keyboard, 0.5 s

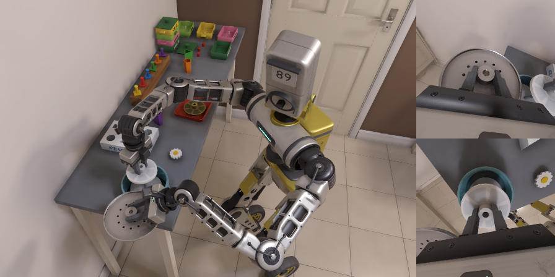R -241 880 684, 0 100 0, 49 0 87, 29. L -240 863 494, -85 53 1, 0 0 100, 35. Base. Camera 1044, 0 73 68, 100 0 0

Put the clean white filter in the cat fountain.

R> f15 x3 L> x10
